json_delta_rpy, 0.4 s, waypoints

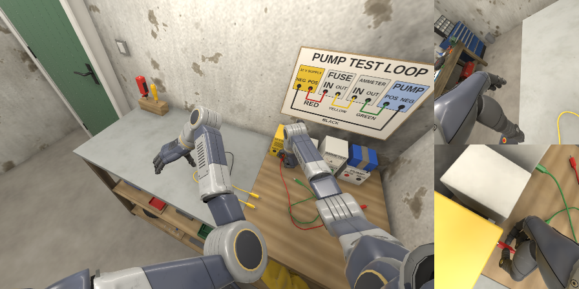R 627 -355 31, 43 32 -84, -41 -76 -50, 1, tips 17 35 107, 19 56 108, 7 45 63, -10 43 56, -22 41 51. L 499 113 196, 0 -1 -100, -3 -100 1, 96, tips 15 12 123, 21 -106 124, 4 -106 125, -13 -107 122, -28 -104 102. Base. Camera 115 -7 687, 70 -4 -72, -6 -100 0

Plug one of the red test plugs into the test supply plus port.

{"right": {"position": {"x": 5.7, "y": -4.4, "z": 2.0}, "rotation": {"roll": 0.1, "pitch": -0.1, "yaw": 0.1}, "grip": 0.00, "thumb": {"thumb_x": 4.0, "thumb_y": 22.8, "thumb_z": -16.0}, "index": {"index_x": 4.7, "index_y": -20.6, "index_z": -16.5}, "middle": {"middle_x": 0.0, "middle_y": 0.0, "middle_z": -0.1}, "ring": {"ring_x": 0.1, "ring_y": 0.0, "ring_z": 0.0}, "little": {"little_x": 0.5, "little_y": 0.0, "little_z": 0.9}}, "left": {"position": {"x": 0.0, "y": 0.2, "z": 0.1}}, "base": {"forward": 0.2, "left": -0.1, "turn_left": 0.0}}
